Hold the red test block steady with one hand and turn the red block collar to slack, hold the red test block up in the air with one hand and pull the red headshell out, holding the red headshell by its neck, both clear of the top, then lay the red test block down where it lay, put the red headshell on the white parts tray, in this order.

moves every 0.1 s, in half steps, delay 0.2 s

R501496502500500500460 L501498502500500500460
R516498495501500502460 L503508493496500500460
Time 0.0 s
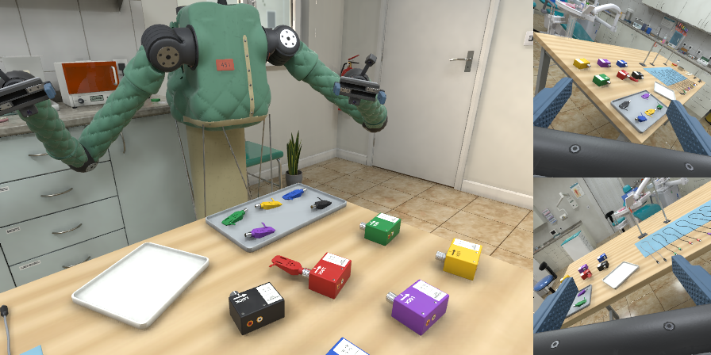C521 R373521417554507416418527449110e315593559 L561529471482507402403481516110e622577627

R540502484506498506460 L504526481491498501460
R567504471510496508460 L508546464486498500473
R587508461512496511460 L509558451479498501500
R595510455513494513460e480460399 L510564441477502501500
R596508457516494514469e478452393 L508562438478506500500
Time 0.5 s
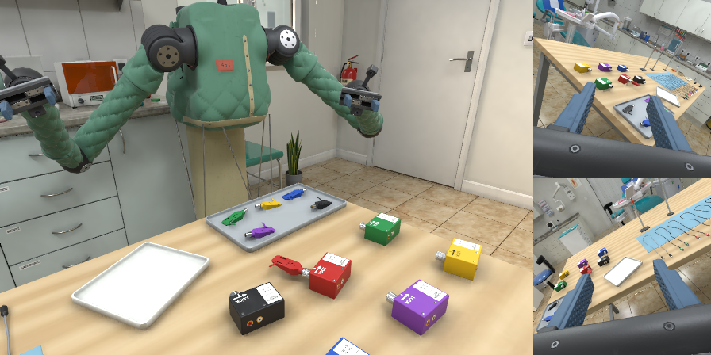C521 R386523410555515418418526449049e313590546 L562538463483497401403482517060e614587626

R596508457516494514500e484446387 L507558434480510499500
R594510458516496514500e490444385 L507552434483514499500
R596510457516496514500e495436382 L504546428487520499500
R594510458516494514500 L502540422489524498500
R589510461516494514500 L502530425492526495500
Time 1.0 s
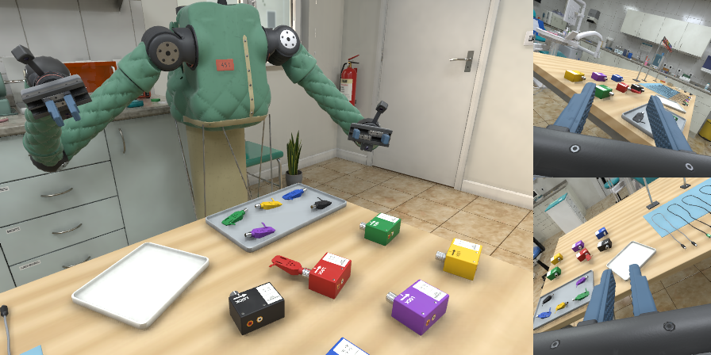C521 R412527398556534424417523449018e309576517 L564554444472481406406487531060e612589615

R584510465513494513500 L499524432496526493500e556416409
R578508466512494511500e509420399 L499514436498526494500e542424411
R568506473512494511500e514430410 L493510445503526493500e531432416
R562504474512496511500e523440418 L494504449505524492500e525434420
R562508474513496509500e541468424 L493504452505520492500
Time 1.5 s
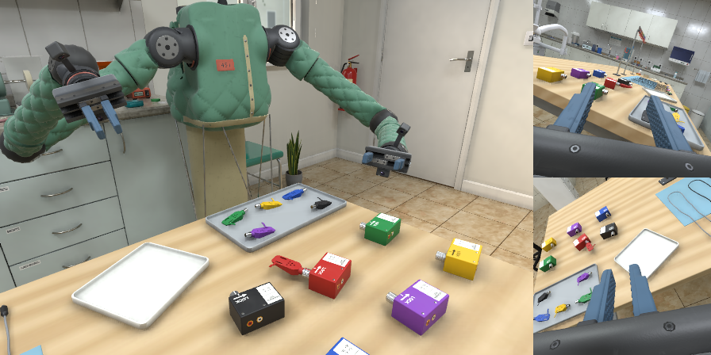C521 R434531387554550432417520448018e311557490 L563561425450479416415493553060e624571593

R564508473513494509500 L492502451506520491500
R568510473511494510500 L489502450508522490500
R572510468512494511500 L486498445510522489500
R580512465516494514500 L480498439513522487500
R588512463517494515500 L474494431516524485500
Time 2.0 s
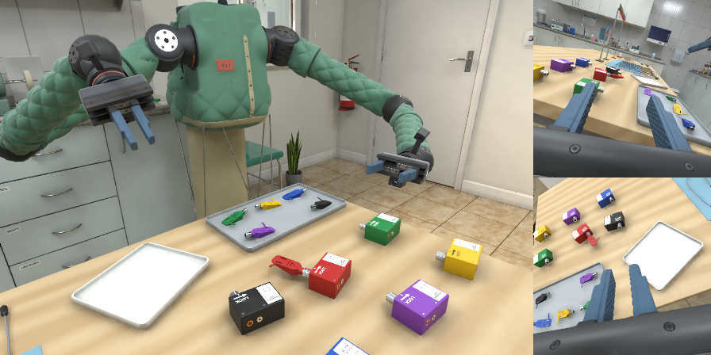C521 R452535378552562441417518446018e326554472 L560563410433488427427495568060e627553572

R590516463518494517500 L472496427517520482500
R595518463521492518500 L467494423520518480500
R594518461521492518500 L461496425524512478500
R589520461521494518500 L457494426524506475500
R588522463522494519500 L454498429521500474500
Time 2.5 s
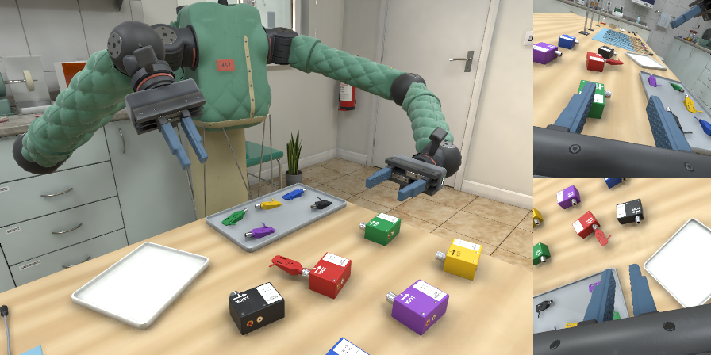C521 R476541367544579457419515444018e358555451 L552563390421511440439493579060e621529544

R589526464523492521500 L453498430521494474500
R587530465524490523500 L452504436521488474500
R581534467524490523500 L453504442519484474500e427416416
R570536472525492524500 L456508450515480476500e424418423
R558538479527492523500 L455506453514478477500
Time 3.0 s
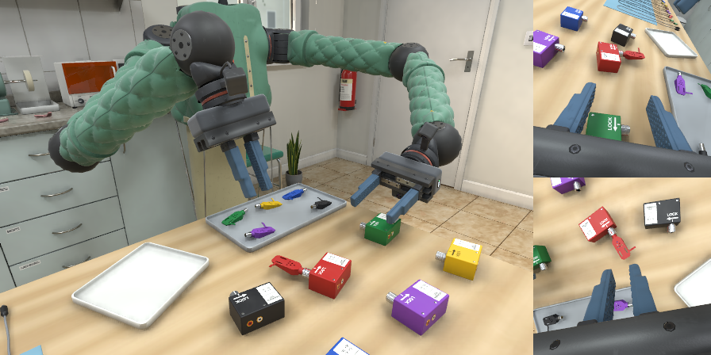C521 R500549356529593480421512440018e391547438 L540565371430540441433492574060e607504522

R545540485527490523500 L457508456514476477500
R530540490524492523500 L461508461512476478500
R513530499518494517500 L471506473506480484500
R503518505512496511500 L482502488503488491500
R502506506 L493500497
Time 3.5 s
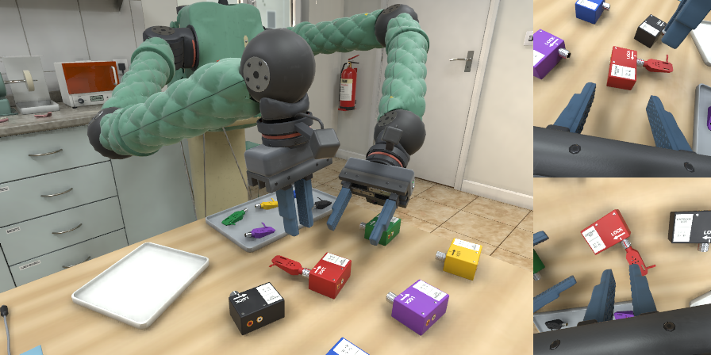C521 R510560352510599504423511437018e415538434 L529567359452558434419499559060e588481507

L498496501501498497500
hold
hold
hold
hold
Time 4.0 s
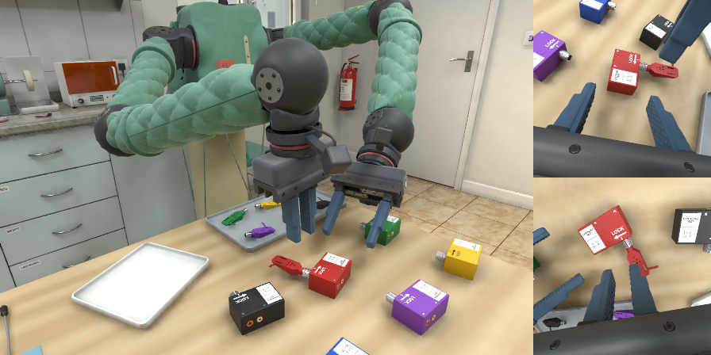C521 R510562352508599507423510437018e417537434 L529568358455559433417500556060e585478506

R500494504 L499496506
L499494506
R500494504
hold
R499496503
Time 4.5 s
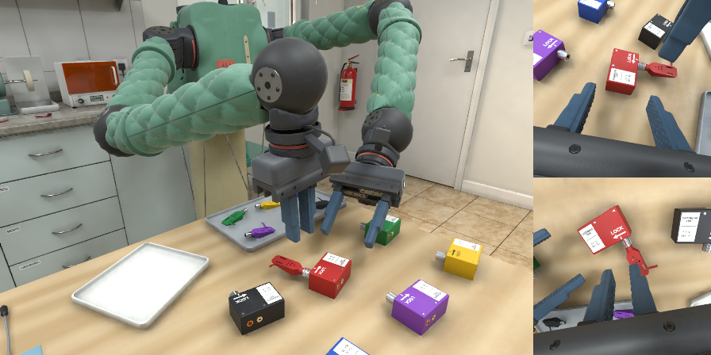C521 R510561352508599507423510437018e416537434 L528568359455559433417500556060e585477506

hold
R500498504498500501500 L495502496
R503502505 L487512484
R503506505497500502500 L481522474
R503506505498500504500 L479524471501500502500
R503506505498500504500e528504503 L482518476
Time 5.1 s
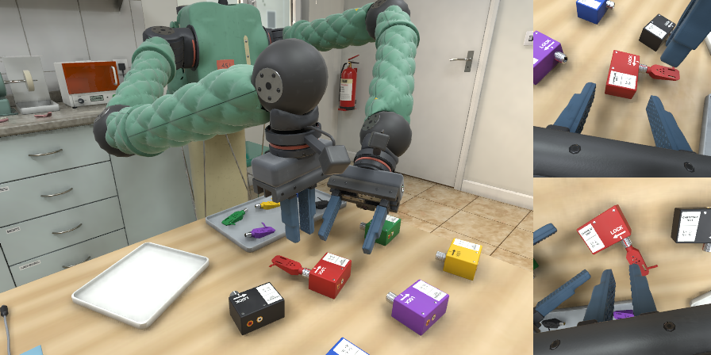C521 R510562352507600505423509437018e416538434 L526571355455560434418500557060e581482503

R503506505498498504500 L489512486500500500460
R503506505 L496502493499500498460
R503500505498500501500 L497498499499500498460
L498496501500500500460
R500498504498500501500 L499496503500500500460
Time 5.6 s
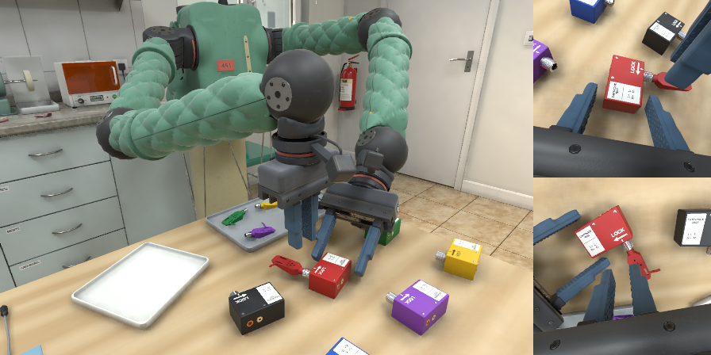C521 R511565353504600504423506436018e417539435 L523575350455560434418500557039e576487500

hold
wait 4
R501496502
hold
R502494503 L502496503
hold
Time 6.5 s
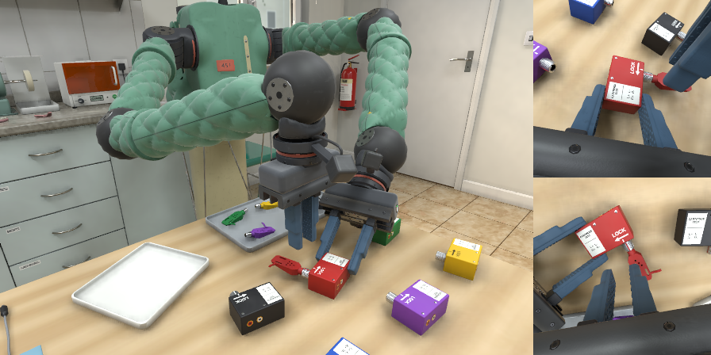C521 R511565353504600503423505436018e417539435 L523575350454560434418500557039e576487500

hold
hold
R502504503498502504500 L502496506500508500500
R503510505495502508500 L501496509500520500500
R504512507492500510500 L502496511498528501500
R503510505490500511500 L502496511498530501500
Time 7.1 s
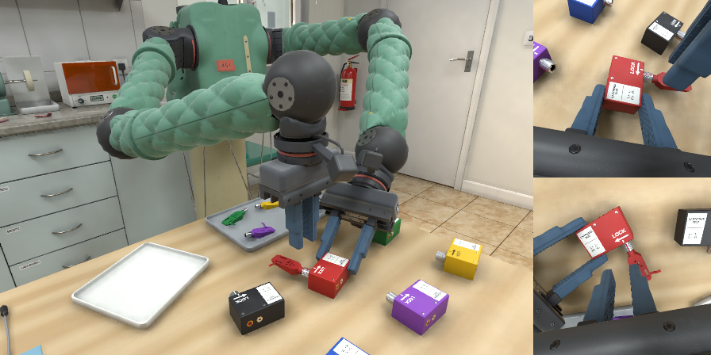C521 R511566353502600502423503436018e418539435 L523575351452560436420500560039e577490500

R500510504492500510500 L502496511500526500500
R500506504494500509500 L500496507500520500500
R500502504 L499496506500510500500
R502498503498500501500
hold
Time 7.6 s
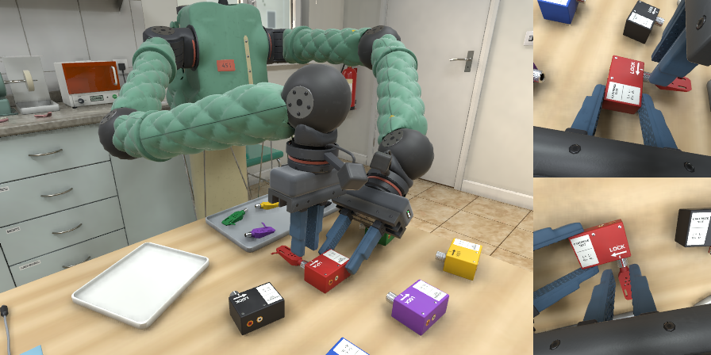C521 R512569353493600495423492437018e418539435 L523575352438560449436500577039e577499500

hold
R501506502492500510500
R501518502483498518500
R501522502482498521500e523488499
R497518499484500520482e518476495 L500496504
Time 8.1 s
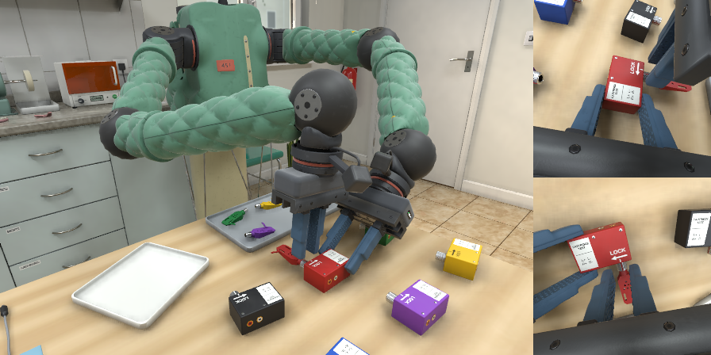C521 R512572353487599489424483437018e419539435 L523575352438560449436500577039e577499500

R497508499487500513500
R498502501
R499500503508500490500
R500500504521502477500 L499496503
R500500504525502469500
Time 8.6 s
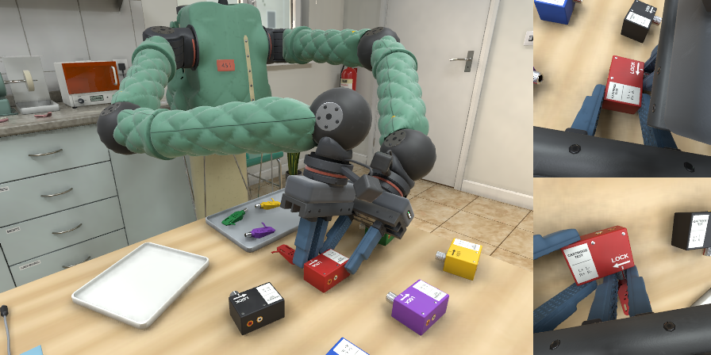C521 R512575353480597483426474438012e418536434 L523575353438560449436500577039e577499500

R500500504525500469500
R502500503525500469500
R503500505525500469500
R503500505525500469500
R503498505525500469500 L500496504
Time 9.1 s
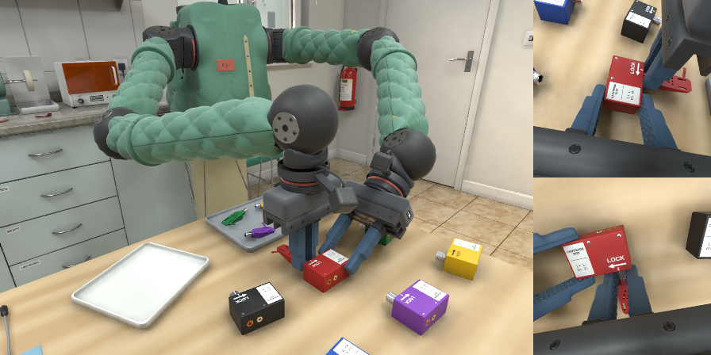C521 R512575353508599507423510437012e415540435 L523575352438560449436500577039e577499500

R503498505525500469500
R503498505527500468500
R503498505525500469500
R503498505524500470500
R503498505524500470500
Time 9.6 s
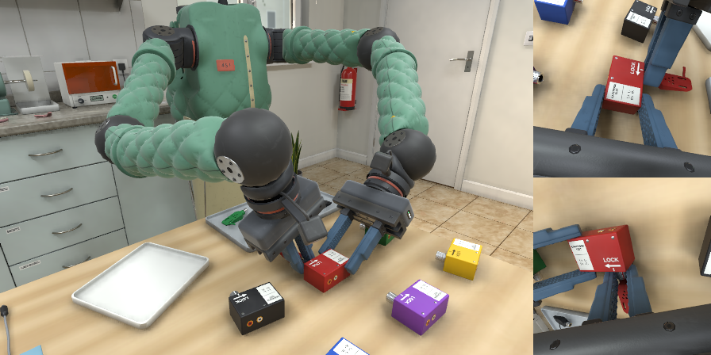C521 R512575353536588530432547444012e415544436 L523575352438560449436500577039e577499500

R503498505524500470500
R503498505516500480500e541502505
R503498505506500491510
R503498505492500510506
R502498506479500523500
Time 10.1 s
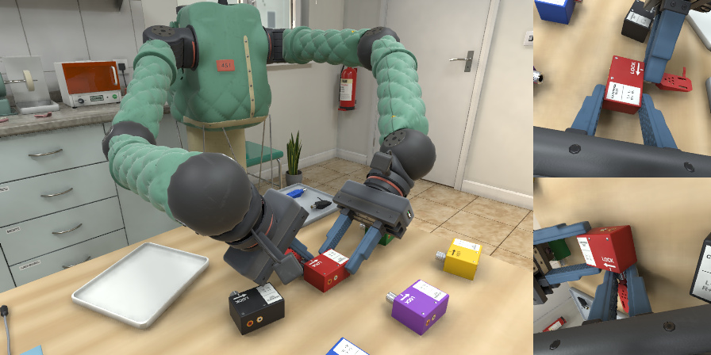C521 R512575353552573544444568453013e418548438 L524575352439560449436500577039e577499500

R499494503475500528500
R498496501475500531500
R501494502473500532500
R499496503475500531500
R499496503475500531500
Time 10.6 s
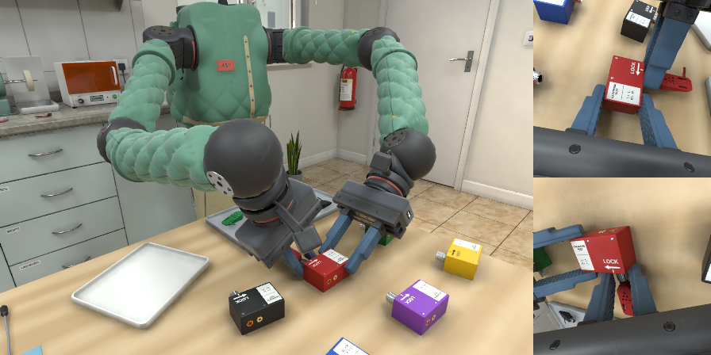C521 R512575353531591526430540441018e415544436 L523575353438560449436500577039e577499500

R498496501475500531500
R499494503475500531500
R499496503475500531500
R501496502475500531500e535486499
R501496502475500531500
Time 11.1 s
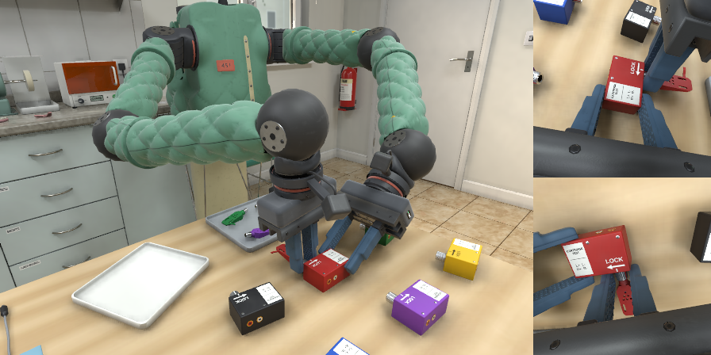C521 R511575353503600503423505436018e415539434 L523575353438560449436500577039e577499500

R500496504475500531500
R499494503476500530482
R499494503484500520500
hold
R499496503506500491500
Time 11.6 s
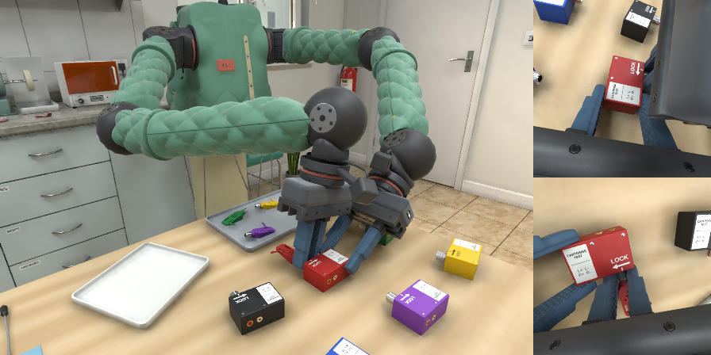C521 R512575353478596482426472439012e419536434 L523575353438560449436500577039e577499500

R499496503518500476500 L499496503
R500498504524500470500
R502498503525500469500
R503498505525500469500
R503496505525500469500
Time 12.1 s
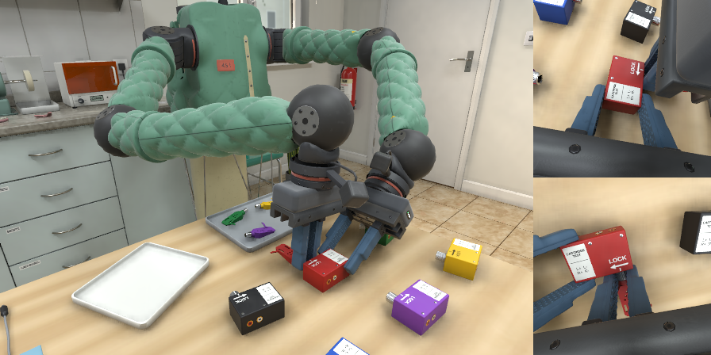C521 R511575353497600498423496436012e416538434 L523575352438560449436500577039e577499500

R503496505525500469500 L500496504
R503496505525500469500e524518508
R503496505524500470500 L500496504
R503496505524500470500
R502496503525500469500
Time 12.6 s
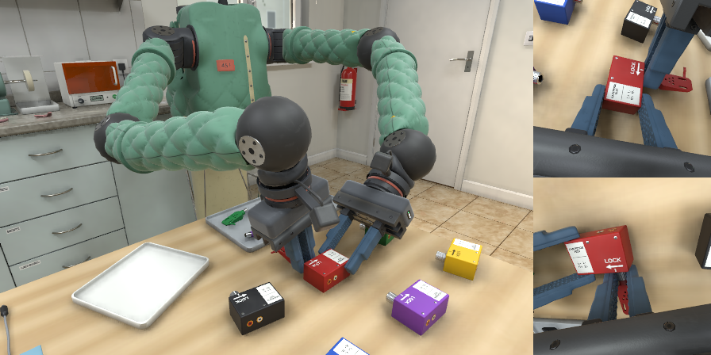C521 R512575353525594521427533440012e415543436 L523575352438560449436500577039e577499500

R500496504525500469500
R500496504524500470500
R500496504522500471500
R502496503516500480500
R502496503508500490500
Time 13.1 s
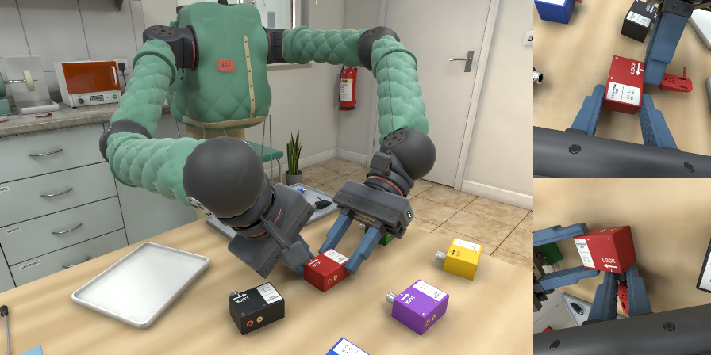C521 R512575353550576542441565452012e417547438 L523575352439560449436500577039e577498500

hold
hold
R500498504489500512510
R499498503479500526506
R499498503473500532500
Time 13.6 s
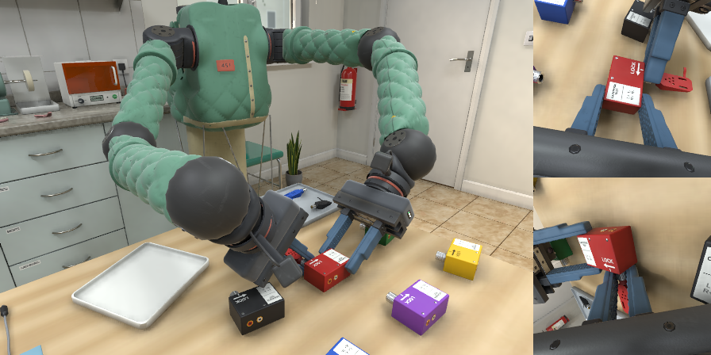C521 R512575353551575543442566452012e417547438 L524575353438560449436500577039e578499501

R499494503473500532500
R498494501475500531500e522478493
R498496501475500531500
R499498503473500532500
R498496501475500531500
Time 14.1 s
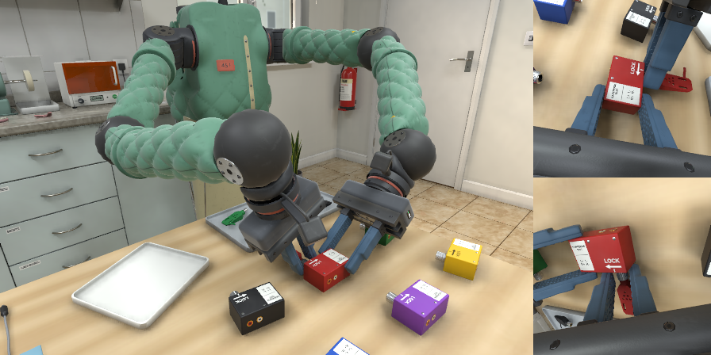C521 R512575353526594522427534440018e415543436 L523575353438560449436500577039e577499500

R498494501475500531500
R499496503475500531500
R501496502475500531500
R501496502475500531500
R499496503475498531500e538490499
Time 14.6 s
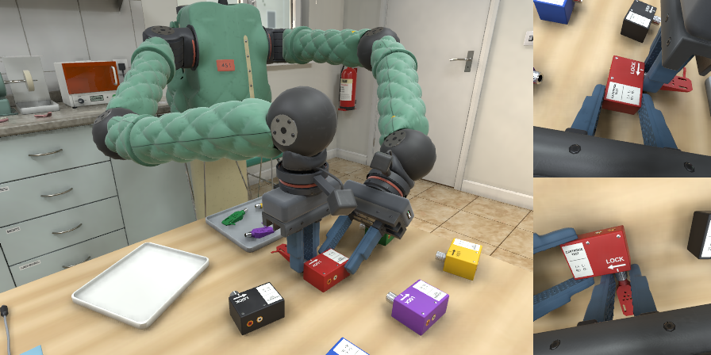C521 R512575353498600498423497436018e416538434 L523575353438560449436500577039e577499500

R499494503476498530482
R502496503482500521500
hold
R499498503508500490500
R499498503520500475500 L499496503
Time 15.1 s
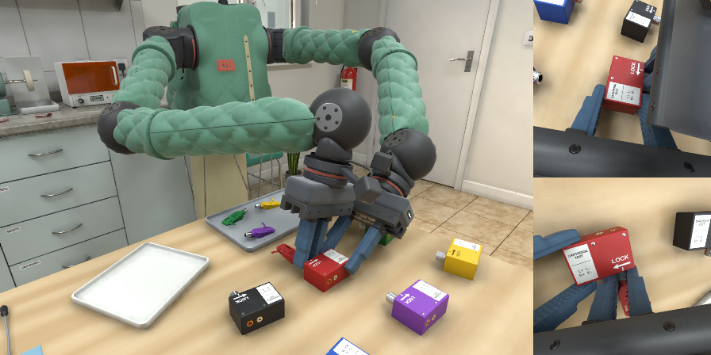C521 R512575353477596481426471439012e419536434 L523575353438560449436500577039e577499500

R499498503524500470500
R500498504525500469500
R500498504525500469500
R502498506525500469500
R503498505525500469500
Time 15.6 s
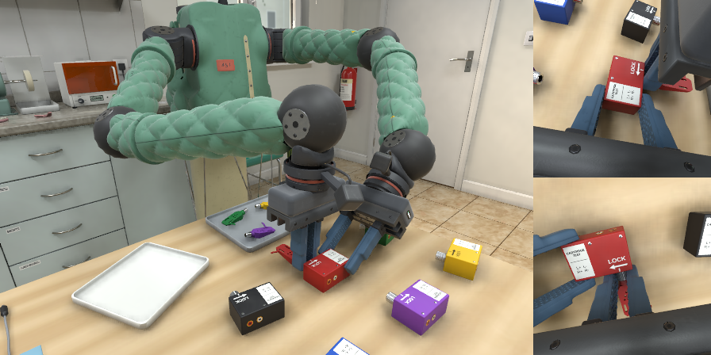C521 R512575353503600502423504436012e415539435 L523575352438560449436500577039e577499500

R503498505525500469500
R503498505525500469500
R502496506524498470500 L500496504
R502496506524498470500
R503496505525500469500
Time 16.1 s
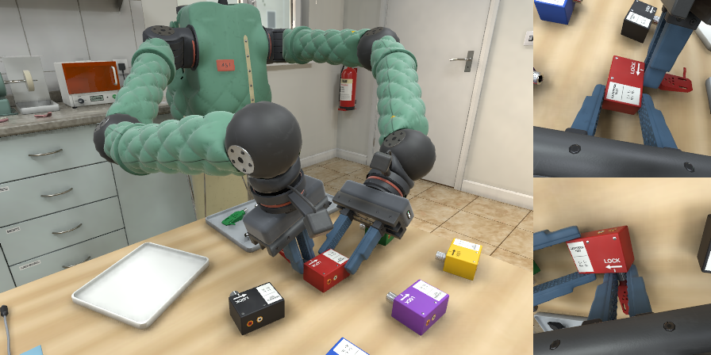C521 R512575353531592526429540442012e414544436 L523575352438560449436500577039e577499500

R503496505525500469500
R500496504524500470500e544506505
R500496504516500480500
R503496505506500494510
R502498503492500510506
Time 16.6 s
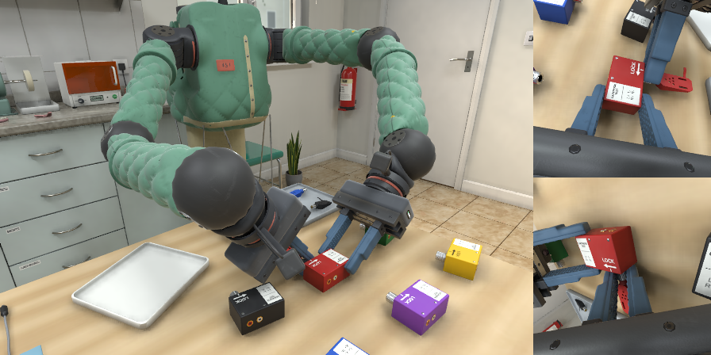C521 R512575353552574543443568453012e417548438 L523575352439560449436500577039e577499500

R500498504481500522500
R499498503473500529500
R498496501473500532500
R498494501473500532500
R498494501475500531500
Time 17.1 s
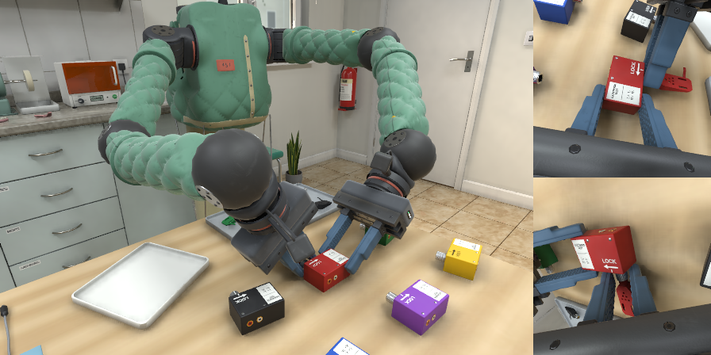C521 R512575353536588530432547444018e415545437 L523575353438560449436500577039e577499500

R499496503475500531500
R501496502475500531500
R501496502475500531500
R499496503475500531500
R499494503475500531500e534486497
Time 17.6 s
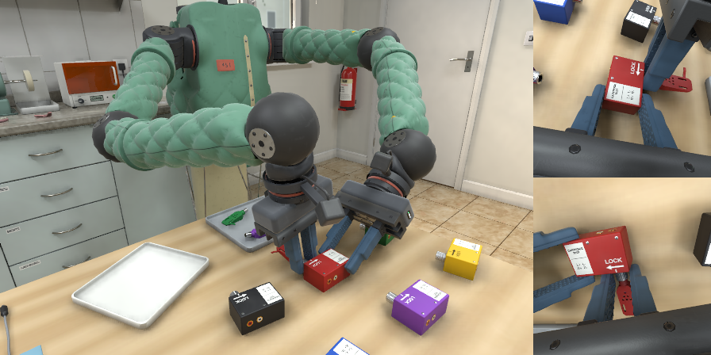C521 R512575353509599508423512437018e415540435 L523575353438560449436500577039e577499500

R499494503475500531500
R500498504475498531500
R499496503475500531482
R501494502484500520500
R501496502492500510500
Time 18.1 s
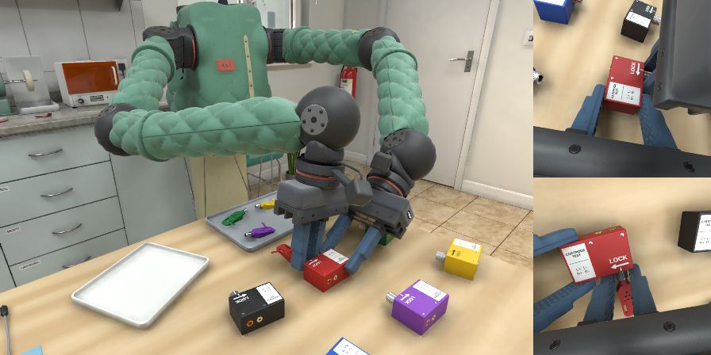C521 R511575353481597484426475438018e418536434 L523575353438560449436500577039e577499500

hold
hold
R499498503
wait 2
R499498503511500488500
R500498504521500474500
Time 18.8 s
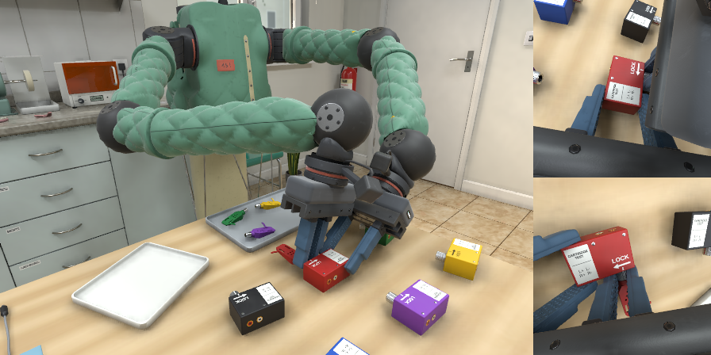C521 R512575353477595481427470439012e419535433 L523575352438560449436500577039e577499500

R499498503525500469500
R500498504524500470500
R502498503524500470500
R503498505525500469500
R503498505525500469500
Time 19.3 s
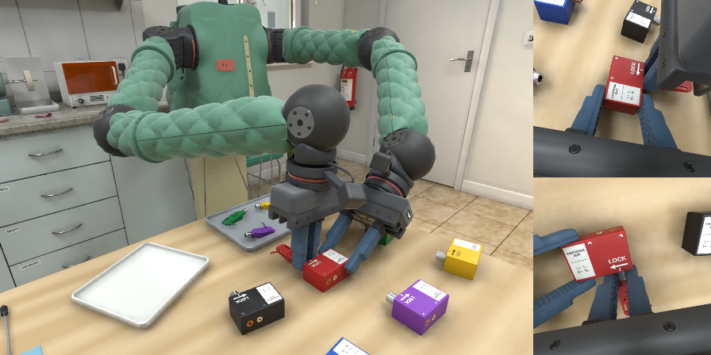C521 R512575353500600500423500436012e415539434 L523575352438560449436500577039e577499500

R503498505524500470500
R503498505525500469500e529518508
R503498505525500469500
R503498505524500470500
R502498506524500470500
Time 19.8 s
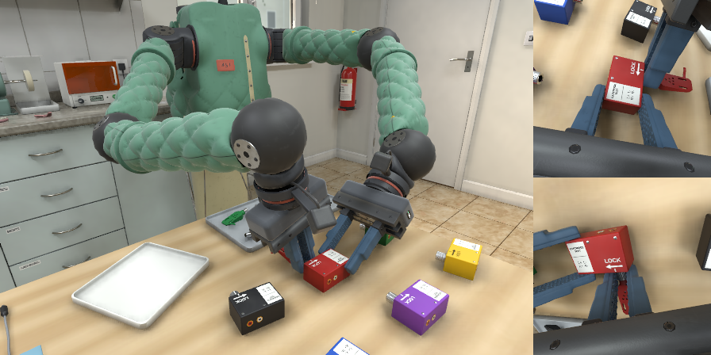C521 R512575353528593524428537441012e415544436 L523575352438560449436500577039e577499500

R502498506525500469500
R502496506525500472500
R503496505516498480500
R503498505505498492510
R502498503492500510506
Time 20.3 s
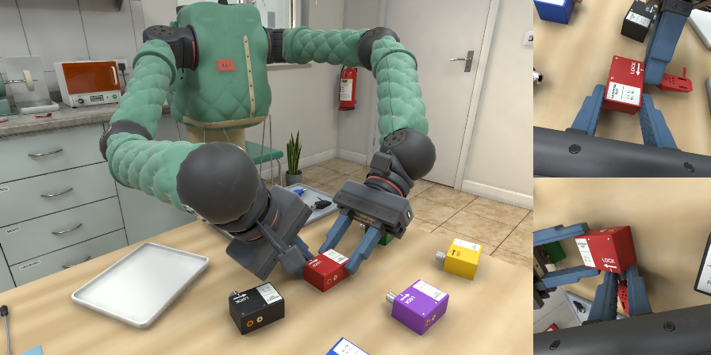C521 R512575353551574543442567453012e417547438 L523575353438560449436500577039e577499500

R500498504480500525500
R500494504475500531500
R499494503475500531500
R498494501475500531500
R498496501475500531500e523480495
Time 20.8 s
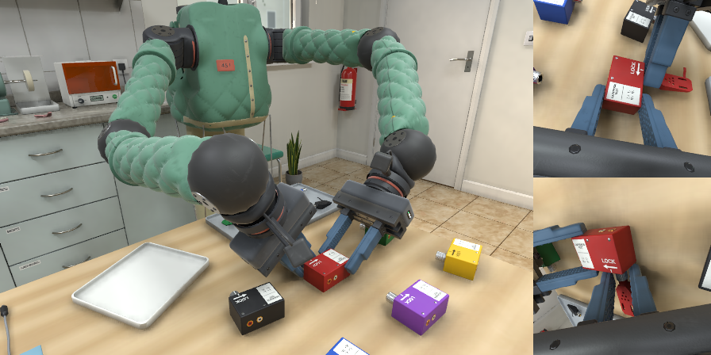C521 R512575354539586533433551445018e415544436 L523575353438560449436500577039e577499500

R501496502473500532500
R502496503473498532500
R499496503475500531500
R499496503475500531500
R499496503475500531500
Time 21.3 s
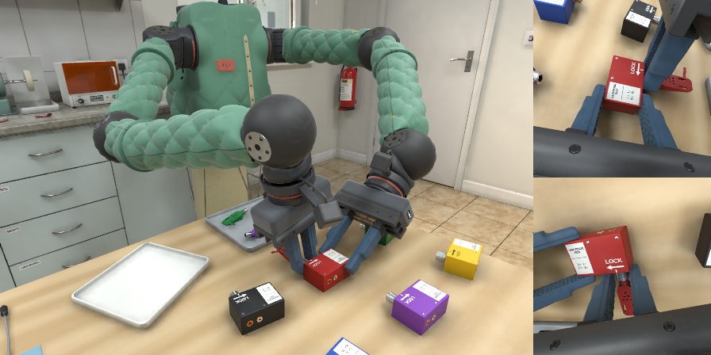C521 R512575353512599510424516437018e415540435 L523575353438560449436500577039e577499500

R501494502475500531500
R499496503475500531500
R499494503475500528490
R499496503482500521500
hold
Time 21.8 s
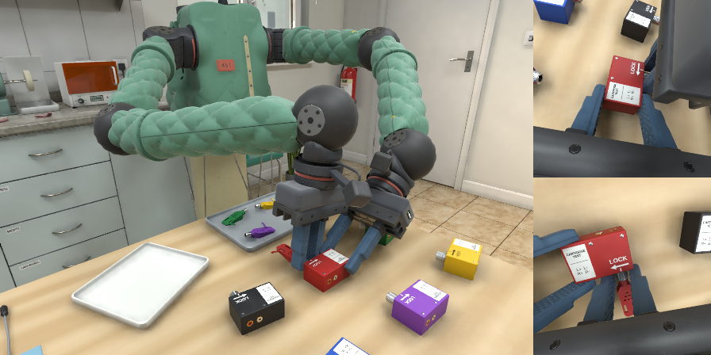C521 R511575353483598487425479438018e417535433 L523575353438560449436500577039e577499500

R501496502508500490500e520512506
R501496502520500475500
R499496503525500469495
R500496504525500469500
R502496503525500469500 L500496504
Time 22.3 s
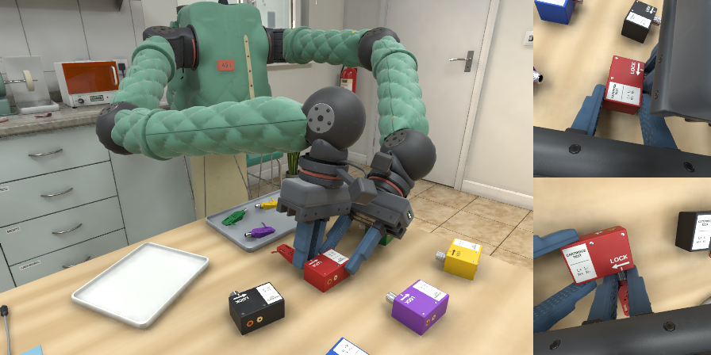C521 R512575353488599491424485437012e417537434 L523575352438559449436500577039e577499500

R503496505525500469500
R503496505525500469500
R502496503524500470500
R502496503525500469500
R503496505525500469500
